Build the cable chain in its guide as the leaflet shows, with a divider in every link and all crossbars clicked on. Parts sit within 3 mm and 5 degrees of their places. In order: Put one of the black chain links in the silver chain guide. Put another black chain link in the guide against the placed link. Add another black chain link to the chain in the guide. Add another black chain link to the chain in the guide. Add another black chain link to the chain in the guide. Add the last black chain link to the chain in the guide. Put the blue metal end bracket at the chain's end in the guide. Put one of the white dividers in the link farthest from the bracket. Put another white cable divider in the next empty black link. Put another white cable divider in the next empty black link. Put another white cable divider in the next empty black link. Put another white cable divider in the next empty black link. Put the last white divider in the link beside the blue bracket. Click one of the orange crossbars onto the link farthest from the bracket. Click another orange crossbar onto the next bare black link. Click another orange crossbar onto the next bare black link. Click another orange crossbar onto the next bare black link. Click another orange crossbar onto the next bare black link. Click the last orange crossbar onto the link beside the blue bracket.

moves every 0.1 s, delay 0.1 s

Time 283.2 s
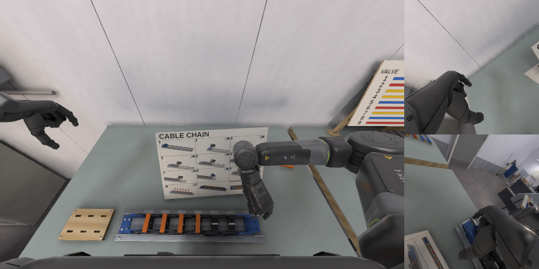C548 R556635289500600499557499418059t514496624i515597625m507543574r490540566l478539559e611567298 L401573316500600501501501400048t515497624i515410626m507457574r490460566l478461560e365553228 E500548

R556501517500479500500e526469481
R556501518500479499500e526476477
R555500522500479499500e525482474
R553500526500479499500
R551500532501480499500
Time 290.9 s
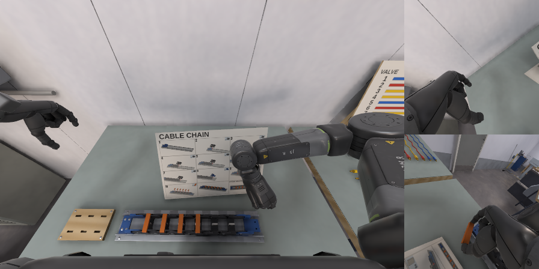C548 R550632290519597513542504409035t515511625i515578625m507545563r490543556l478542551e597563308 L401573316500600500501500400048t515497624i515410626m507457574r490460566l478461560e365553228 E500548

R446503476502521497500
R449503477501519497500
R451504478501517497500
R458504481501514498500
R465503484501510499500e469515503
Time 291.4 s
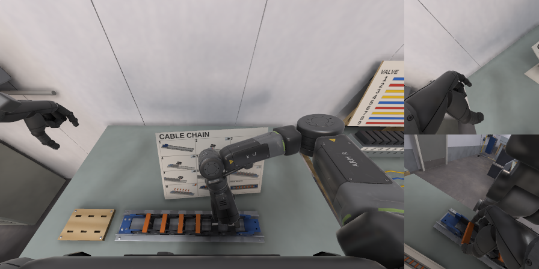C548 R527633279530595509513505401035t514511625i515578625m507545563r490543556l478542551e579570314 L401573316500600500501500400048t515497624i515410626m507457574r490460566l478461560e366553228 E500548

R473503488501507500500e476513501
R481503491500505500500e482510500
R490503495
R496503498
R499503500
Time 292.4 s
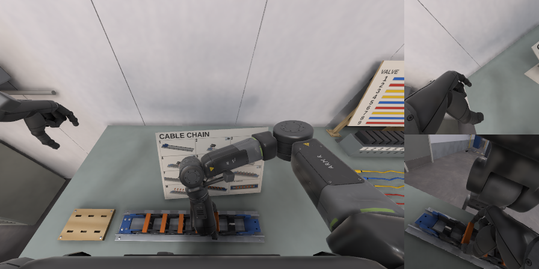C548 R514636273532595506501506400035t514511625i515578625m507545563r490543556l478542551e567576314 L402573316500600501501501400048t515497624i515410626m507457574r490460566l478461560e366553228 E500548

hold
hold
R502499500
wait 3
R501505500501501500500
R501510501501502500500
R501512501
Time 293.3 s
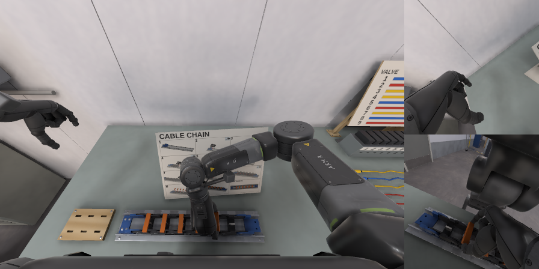C548 R514637273532594506500507400035t514511625i515578625m507545563r490543556l478542551e567576314 L402573316500600501501501400048t515497624i515410626m507457574r490460566l478461560e366553228 E500548

R500509500500501500500
R500506499
R500504499
R500502499
R499501499
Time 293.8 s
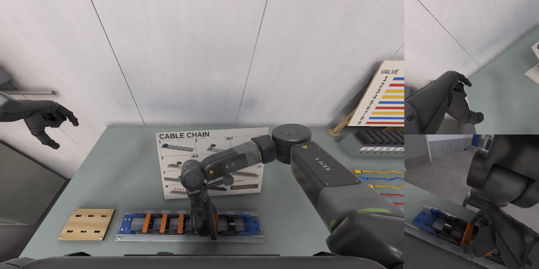C548 R514641273533594506499507400035t514511625i515578625m507545563r490543556l478542551e567579313 L402573316500600501501501400048t515497624i515410626m507457574r490460566l478461560e366553228 E500548

R499501499500500501500t503530494
R499501498500500503500
R502501498499499510500
R504501499497499516500
R506501501496499521500
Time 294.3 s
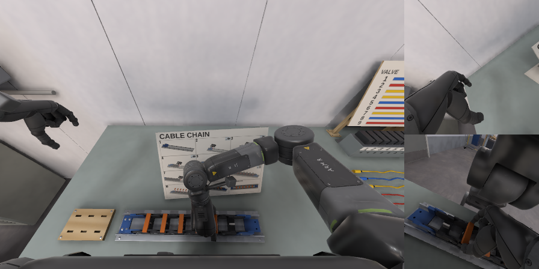C548 R513642272524597505499505400035t515511625i515578625m507545563r490543556l478542551e569580313 L402573316500600501501501400048t515497624i515410626m507457574r490460566l478461560e366553228 E500548

R507501501495500522500
R506503501497500515500
R504506501
hold
hold
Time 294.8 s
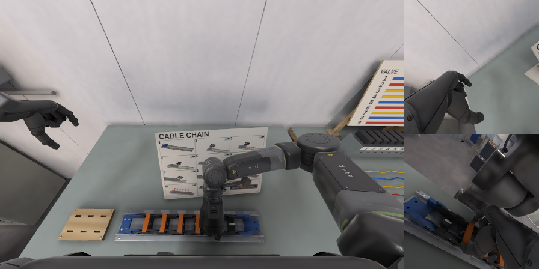C548 R514643272499600500499500400035t515511624i515578625m507545563r490543556l478542551e585582308 L401573316500600501501501400048t515497624i515410626m507457574r490460566l478461560e365553228 E500548

R501500501
R502496501
R502494500
R501493500499500500500
hold
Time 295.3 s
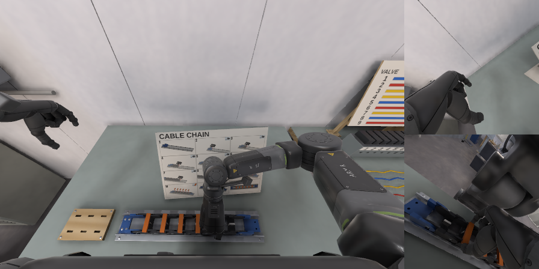C548 R514642272500600500499500400035t515511624i515578625m507545563r490543556l478542551e585581308 L402573316500600500501500400048t515497624i515410626m507457574r490460566l478461560e365553228 E500548

hold
hold
R501502500
R501505500
R501506500
R501505500
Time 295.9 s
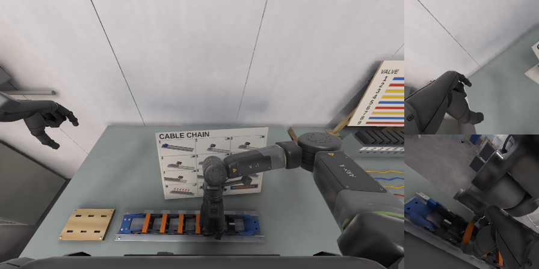C548 R514643273500600499499499400035t515511624i515578625m507545563r490543556l478542551e585582308 L402573316500600501501501400048t515497624i515410626m507457574r490460566l478461560e366553228 E500548

R502503500
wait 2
R501501501t501516498i502485498
R501500501t501500500i500499500
Rt500499500i500501500
R502500500t500498500i500501500
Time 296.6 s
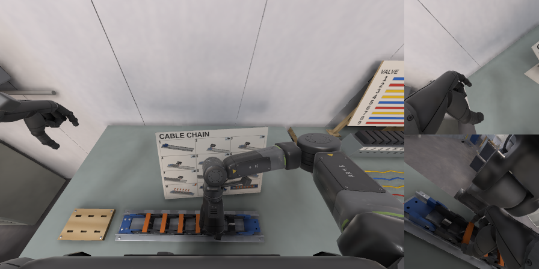C548 R514643273500600499499499400037t515510624i515580625m507545563r490543556l478542551e585582308 L402573316500600501501501400048t515497624i515410626m507457574r490460566l478461560e366553228 E500548

R502498500t500498500i500501500
R501495500t500498500i500502500
R501491501t500493500i500509500m500499504r500498504l501498502
R503488501500499500500t500490500i500513500m500500506r500499503l501497503
R515484506500497500500t500489500i500514500m500500506r500498507l500498505
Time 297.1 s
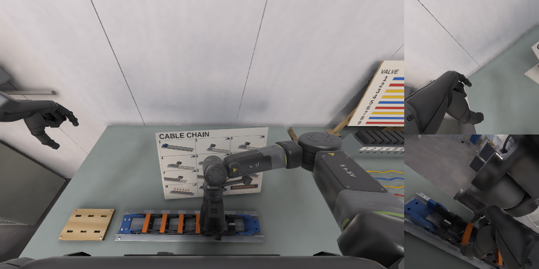C548 R514640273500600499500499400048t515503624i515589626m507544566r490541558l479540553e586580308 L402573316500600501501501400048t515497624i515410626m507457574r490460566l478461560e366553228 E500548

R529482513500494500500m499500506r500499504l500499504
R543484522500490500500t500497500m499499505
R552488526500486500500r500500502l501500502
R556491528500484499500m500500502
R557492528500482499500r500500502l500500502
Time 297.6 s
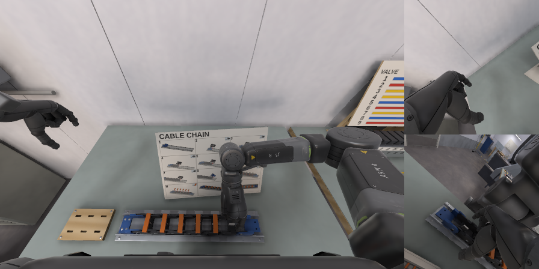C548 R533634282499600500516500401059t515496624i515597625m506543573r490540563l479539557e598573305 L402573316500600501501501400048t515497624i515410626m507457574r490460566l478461560e365553228 E500548

R557493528500481499500r500500502l500500502
R556494527500480499500
R556495528500479499500r500500502
R555495527500479499500e521478484
R554495528501478499500e517469487
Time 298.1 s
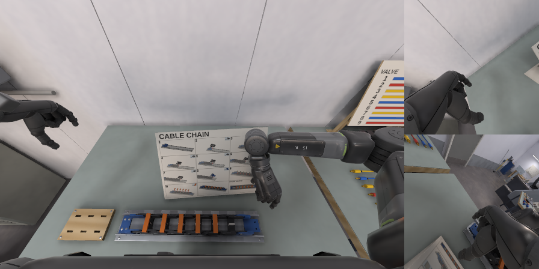C548 R564630298500600499551499414059t515496624i515597625m506544574r490540566l479539559e616562294 L401573316500600501501501400048t515497624i515410626m507457574r490460566l478461560e365553228 E500548

R553494530501478499500e514468488
R551495533500478499500e513477487
R549496536500478499500
R546496539501478499500
R544496543501478499500
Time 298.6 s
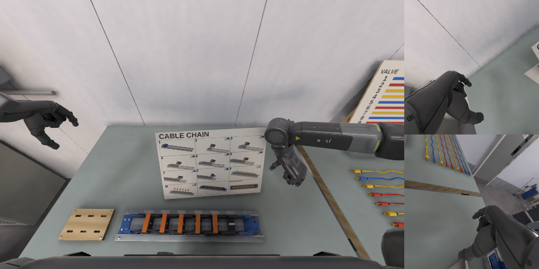C548 R588628316500600500580500440059t515496624i515597625m506544574r490540566l479539559e623551287 L401573316500600501501501400048t515497624i515410626m507457574r490460566l478461560e365553228 E500548

R539496547501478499500
R534497551501479499500
R529500555501480499500
R525502558501481499500
R522509555501483500500
